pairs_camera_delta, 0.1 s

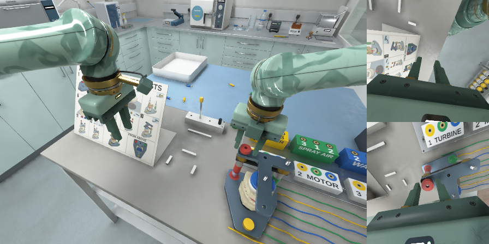R 175 70 435, 0 75 66, 86 34 -37, 39. L -157 20 402, 0 74 67, -36 62 -69, 32. Base. Head 0 42. Camera 514, 0 -74 -67

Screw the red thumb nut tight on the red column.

R: position x=+0 y=+1 z=+0 rotation rx=+0.0 ry=-21.6 rz=-19.4 | L: position x=+0 y=+0 z=+0 | head pan=+0.1 tilt=+0.1
